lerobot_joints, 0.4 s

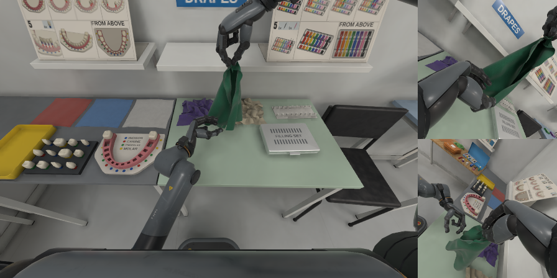R joints 109 63 -83 89 138 -69 -38, 572 -65 1213, -1 -1 -100, 9 100 -1, 0, tips 17 42 122, 24 56 124, 6 55 123, -14 43 57. L joints -13 3 -34 124 4 -30 77, 511 -28 1004, 34 -93 -15, -94 -35 1, 30, tips 17 -24 123, 26 -70 125, 6 -70 124, -13 -40 66. Torso joints 673. Base. Head 0 52. Camera 125 0 1420, 61 0 -79, 0 -100 0
{"right_j1.pos": 109.2, "right_j2.pos": 63.4, "right_j3.pos": -82.8, "right_j4.pos": 89.2, "right_j5.pos": 137.8, "right_j6.pos": -68.7, "right_j7.pos": -38.2, "right_grip.pos": 0, "right_thumb_x.pos": 17.1, "right_thumb_y.pos": 42.2, "right_thumb_z.pos": 121.8, "right_index_x.pos": 24.3, "right_index_y.pos": 55.7, "right_index_z.pos": 123.7, "right_middle_x.pos": 5.6, "right_middle_y.pos": 54.8, "right_middle_z.pos": 123.1, "right_ring_x.pos": -13.6, "right_ring_y.pos": 42.9, "right_ring_z.pos": 56.9, "left_j1.pos": -13.3, "left_j2.pos": 2.9, "left_j3.pos": -33.8, "left_j4.pos": 124.4, "left_j5.pos": 3.9, "left_j6.pos": -29.6, "left_j7.pos": 77.3, "left_grip.pos": 31, "left_thumb_x.pos": 16.9, "left_thumb_y.pos": -23.6, "left_thumb_z.pos": 123.4, "left_index_x.pos": 25.6, "left_index_y.pos": -69.8, "left_index_z.pos": 124.7, "left_middle_x.pos": 5.6, "left_middle_y.pos": -69.9, "left_middle_z.pos": 124.2, "left_ring_x.pos": -13.1, "left_ring_y.pos": -40.1, "left_ring_z.pos": 66.4, "t1.pos": 672.7, "forward.pos": 0.0, "left.pos": 0.0, "turn_left.pos": 0.0, "pan.pos": 0.1, "tilt.pos": 52.1}

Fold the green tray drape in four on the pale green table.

{"right_j1.pos": 109.3, "right_j2.pos": 63.4, "right_j3.pos": -82.8, "right_j4.pos": 89.3, "right_j5.pos": 137.8, "right_j6.pos": -68.7, "right_j7.pos": -38.2, "right_grip.pos": 0, "right_thumb_x.pos": 18.8, "right_thumb_y.pos": 50.5, "right_thumb_z.pos": 118.4, "right_index_x.pos": 23.3, "right_index_y.pos": 49.9, "right_index_z.pos": 121.6, "right_middle_x.pos": 5.6, "right_middle_y.pos": 50.5, "right_middle_z.pos": 120.9, "right_ring_x.pos": -13.3, "right_ring_y.pos": 42.2, "right_ring_z.pos": 57.2, "left_j1.pos": -9.4, "left_j2.pos": 3.2, "left_j3.pos": -36.4, "left_j4.pos": 118.3, "left_j5.pos": -4.0, "left_j6.pos": -26.4, "left_j7.pos": 86.5, "left_grip.pos": 26, "left_thumb_x.pos": 17.0, "left_thumb_y.pos": -24.7, "left_thumb_z.pos": 123.4, "left_index_x.pos": 25.4, "left_index_y.pos": -69.1, "left_index_z.pos": 124.7, "left_middle_x.pos": 5.6, "left_middle_y.pos": -68.6, "left_middle_z.pos": 124.2, "left_ring_x.pos": -13.1, "left_ring_y.pos": -40.2, "left_ring_z.pos": 66.3, "t1.pos": 672.6, "forward.pos": 0.0, "left.pos": 0.0, "turn_left.pos": 0.0, "pan.pos": 0.1, "tilt.pos": 52.1}
